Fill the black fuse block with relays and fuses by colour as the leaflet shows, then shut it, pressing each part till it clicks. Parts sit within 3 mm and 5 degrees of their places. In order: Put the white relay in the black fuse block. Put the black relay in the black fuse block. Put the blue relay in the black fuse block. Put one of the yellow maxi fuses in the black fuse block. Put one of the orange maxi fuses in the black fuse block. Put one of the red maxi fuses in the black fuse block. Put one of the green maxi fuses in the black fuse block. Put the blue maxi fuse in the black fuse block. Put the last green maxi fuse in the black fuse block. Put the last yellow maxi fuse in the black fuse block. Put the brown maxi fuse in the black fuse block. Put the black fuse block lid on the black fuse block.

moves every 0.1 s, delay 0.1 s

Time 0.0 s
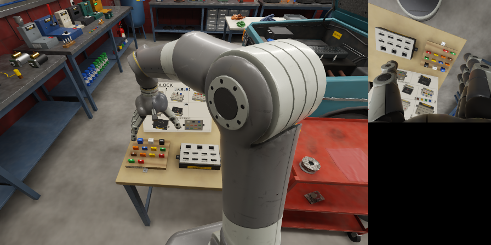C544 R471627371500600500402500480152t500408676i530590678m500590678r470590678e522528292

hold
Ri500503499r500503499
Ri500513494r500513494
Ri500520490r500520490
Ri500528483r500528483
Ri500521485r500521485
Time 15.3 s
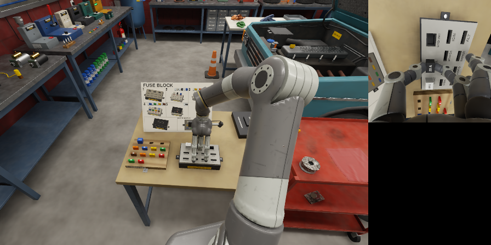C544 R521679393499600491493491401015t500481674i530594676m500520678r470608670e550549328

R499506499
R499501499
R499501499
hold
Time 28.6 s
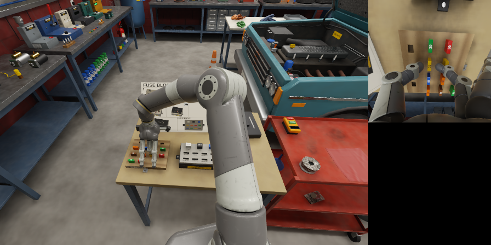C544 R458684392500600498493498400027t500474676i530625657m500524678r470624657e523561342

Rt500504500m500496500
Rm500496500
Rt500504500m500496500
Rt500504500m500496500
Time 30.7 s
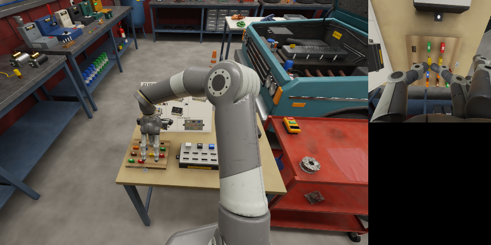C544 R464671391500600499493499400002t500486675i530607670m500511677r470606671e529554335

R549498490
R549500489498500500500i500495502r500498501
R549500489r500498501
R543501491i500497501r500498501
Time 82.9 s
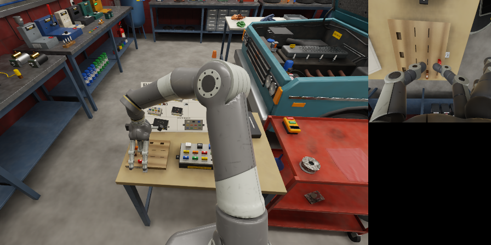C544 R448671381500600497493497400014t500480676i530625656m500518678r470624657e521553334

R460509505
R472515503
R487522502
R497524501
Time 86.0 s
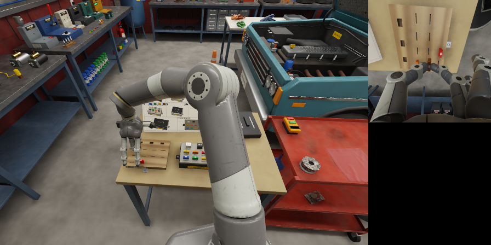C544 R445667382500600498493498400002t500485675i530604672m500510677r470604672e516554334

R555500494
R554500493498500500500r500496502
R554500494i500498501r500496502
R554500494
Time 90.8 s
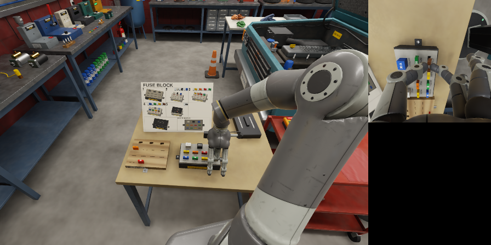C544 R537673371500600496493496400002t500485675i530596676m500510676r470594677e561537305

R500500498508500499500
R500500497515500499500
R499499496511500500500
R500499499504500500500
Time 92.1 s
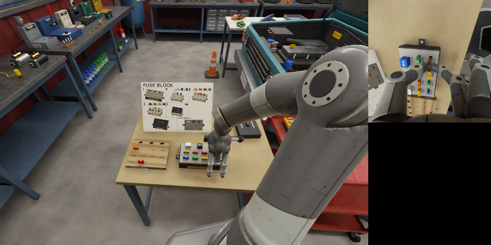C544 R537673371501599511493511401002t500484675i530595677m500510676r470594677e556533297

R500505499
R500505500
R500507500
R499508500
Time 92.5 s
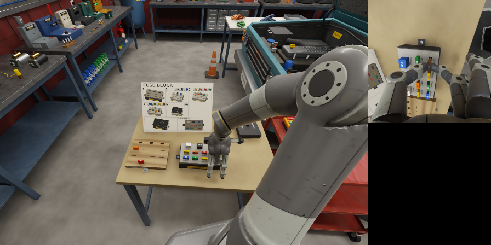C544 R537675370501599513494513401002t500484675i530595677m500510676r470594677e557533298

R499508500
R500509499
R500512500
R500514500
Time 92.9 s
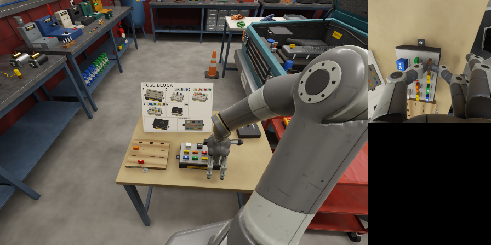C544 R537678371501599513494513401002t500484675i530595677m500510676r470594677e557534301

R500512500500500500500t500521490m500470484
R500509499
R500505499
R500501499
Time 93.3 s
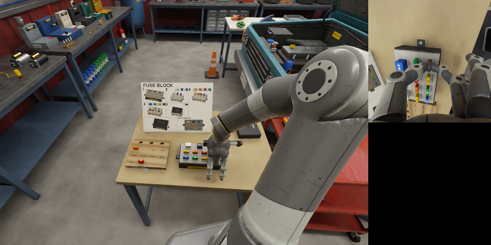C544 R537679371501599514494514401002t500485675i530595677m500510676r470594677e557535302

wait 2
Rt500516493m500477488
Rt500506498m500492497
Rt500499500m500501500
Rt500498500m500502500
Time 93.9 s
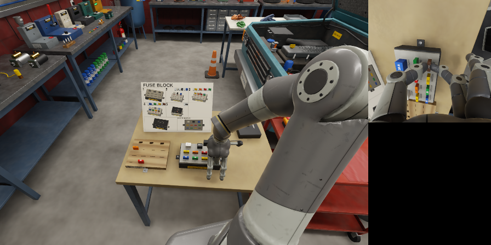C544 R537679371501599514494514401003t500484675i530595677m500511676r470594677e557534301

R500502500t500497500m500503500
hold
Rt500498500
hold
R500498500t500501500
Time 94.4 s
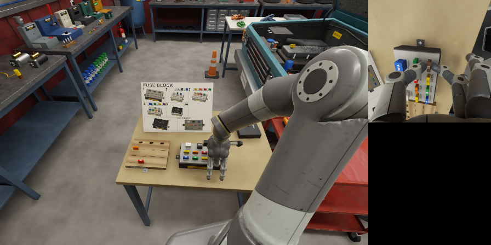C544 R537679370501599513494513401010t500480675i530595677m500514676r470594677e557535301

R500489500
R499479501499500500500t500501500i500512493m500503501r500513493
R494472505496500500500t500499500i500517491m500504501r500519490
R488470510492501500500t500498500i500517490m500504501r500519488
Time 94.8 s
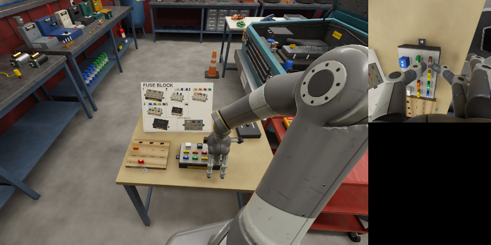C544 R537673371501599512494512401010t500481675i530600674m500515677r470601674e556533298

R486474512491501501500i500516489m500503501r500515490
R487481510492500501500t500498501i500512490r500510491
R492490505i500510492r500511490
R497497502498500500500i500506495
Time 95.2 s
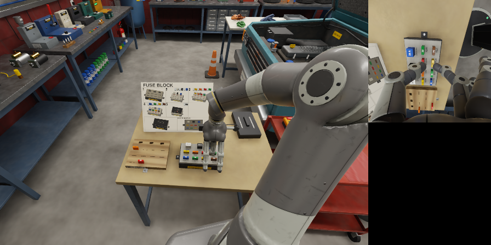C544 R531662375500600501493501400016t500479676i530621660m500518678r470618663e556534299

Ri500504497r500509492
hold
Rr500505496
Rr500503497
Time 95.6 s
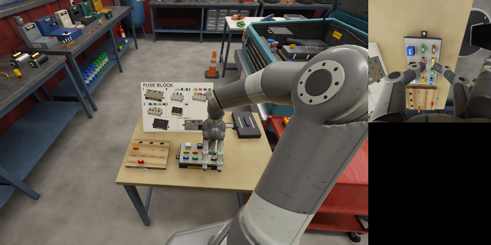C544 R531662375500600500493500400017t500478676i530625657m500518678r470624658e556534300

Rt500497501i500498501m500504501r500500499
Rt500481506i500490508m500521506r500492507
Rt500454507i500481514m500546506r500480515
Rt500442501i500473517m500553502r500473517
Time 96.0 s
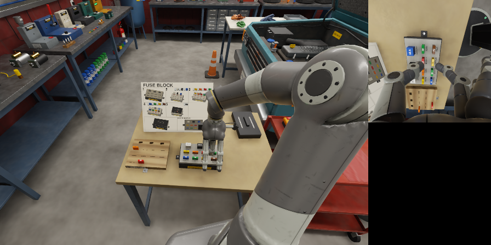C544 R531662375500600500493500400038t500469680i530619662m500531682r470621661e556534300

Rt500446494i500475514m500548495r500474514
Rt500466492m500532493
Rm500517495
Rt500492497
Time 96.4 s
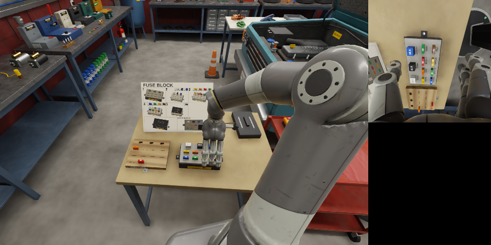C544 R531662375500600500493500400151t500412678i530592677m500587680r470592677e556534300

hold
R505500505500503500500t500506499i500491500m500492499r500490500
R514500513500508500500t500511500i500487500m500488500r500487501
R523501523500514500500t500511500i500489500m500489500r500488500
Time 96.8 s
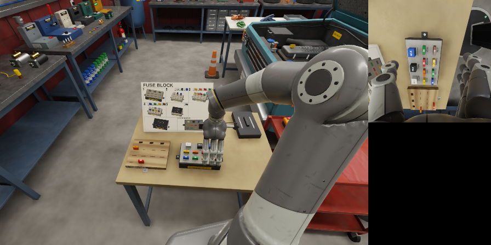C544 R533662377500600500490500401149t500412677i530585679m500585679r470585678e557534301

R531501532500520500500t500509500i500489500m500489500r500488500
R535500536500523500500t500507500i500489500m500489500r500489500
R537500537500523500500t500507500i500489500m500490500r500489500
R537500537501523500500t500506499i500489500m500489500r500488500
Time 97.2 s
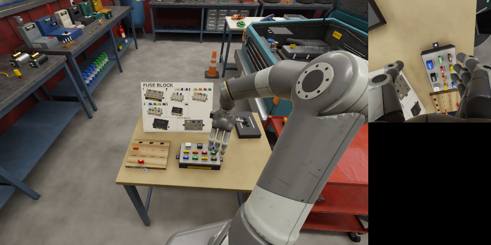C544 R547662390500600499460499408124t500423677i530571678m500570679r470570678e562539308

R536500537501523499500t500507499i500489500m500489500r500489500
R536500537501523499500t500508499i500489500m500489500r500488500
R537500537501523499500t500509500i500489500m500489500r500488500
R537500538501523499500t500509500i500488500m500489500r500488500
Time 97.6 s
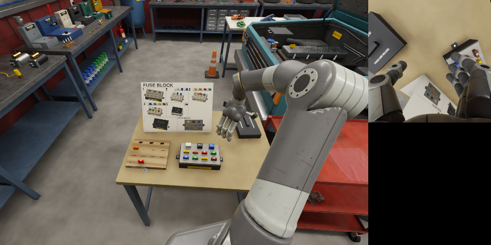C544 R563662407500600499430499428102t500432676i530558678m500557678r470556678e567547318

R537500538501523500500t500510500i500488500m500489500r500488500
R536500537501523500500t500511500i500488500m500488500r500488500
R537500536501523499500t500511500i500488500m500488500r500488500
R535500536501523499500t500510500i500488500m500488500r500488500
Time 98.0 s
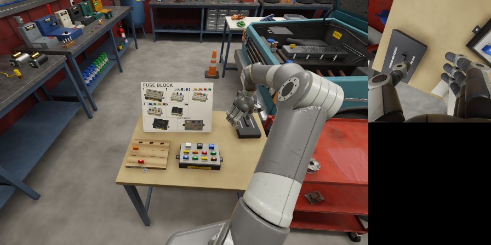C544 R579662423499600499409499458078t500442676i530543678m500544679r470542678e570559330

R532501534501522499500t500511500i500488500m500487500r500488500
R530503531500520499500t500512500i500487500m500487500r500488500
R527510526500516501500t500512500i500494500m500494500r500495500
R522518523501512502500t500512500i500494500m500494500r500496500
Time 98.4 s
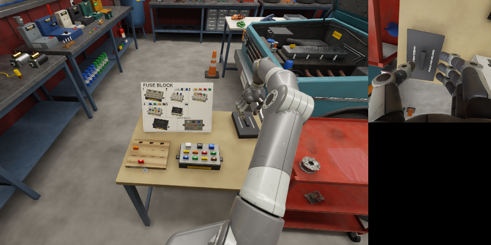C544 R593663438499600499401499489050t500455676i530529678m500529679r470527678e571575342

R514522514501507502500t500512500
R505522505501503503500t500513500
R500514500t500503499i500497499m500497499r500497499
Rt500508497i500495498m500495498r500495498
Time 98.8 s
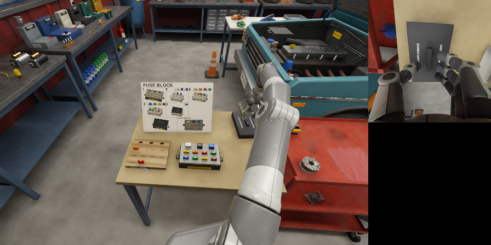C544 R598673442495600499400495499033t500468676i530525678m500525679r470525678e572592349

Rt500502500i500499500m500499500r500499500
Rt500507499i500498500m500498500r500498500
R500501500t500510498i500497499m500497499r500496499
R500506501500499500500t500501500i500502500m500502500r500502500
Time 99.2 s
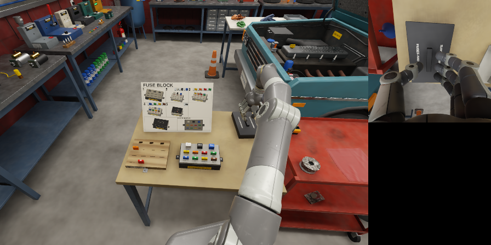C544 R598673443495600500400495499025t500473675i530522678m500522678r470522678e573591349

R498512502r500503501
R498515502t500496502
R499514501
R500513500
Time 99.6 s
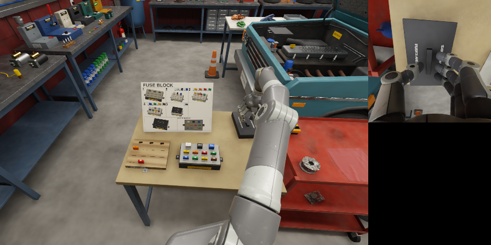C544 R598679443495600500400495498027t500473676i530524678m500524678r470524678e573595350

R500512500
R500507500
R500502500
hold
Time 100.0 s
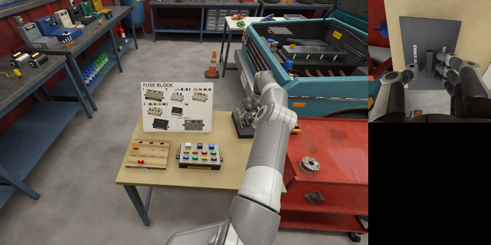C544 R598682443495600500400495498028t500473676i530524678m500524678r470524678e573596350

R500500500
Rt500504500i500498500m500497500r500496500
Rt500505500i500496500m500496500r500495500
Rt500505500m500496500r500495500
Rt500505500i500496500m500496500r500495500
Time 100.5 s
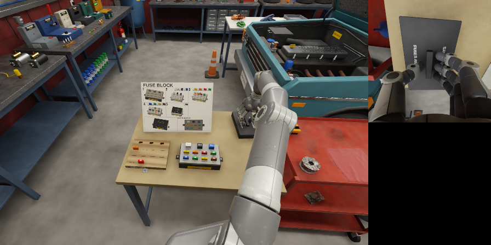C544 R598682443495600500400495498022t500476676i530522678m500521678r470521678e573596350

Rt500505500i500496500m500496500r500495500
Rt500505500i500496500m500496500r500495500
Rt500501500i500496501m500496501r500494500
Ri500496500m500496500r500499499
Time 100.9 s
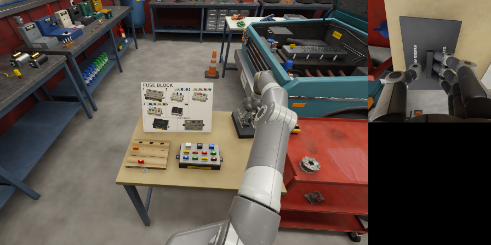C544 R598682443495600500400495498014t500480676i530517678m500517678r470516679e573596350

Rt500500499i500495500m500500499r500500499
Rt500510497i500497499m500497499r500495498
Rt500519493i500494497m500493497r500490497
Rt500525489i500490495m500488496r500486495
R500499500i500489495
R500493500r500486495
R500485500
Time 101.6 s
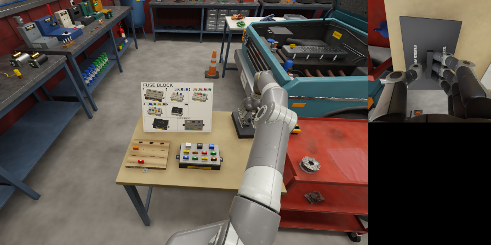C544 R598682443495600500400495498010t500482676i530516678m500515678r470515678e573596350

R500472500
R499462499
R495459496500498500500
R489463492500496500500e499474490
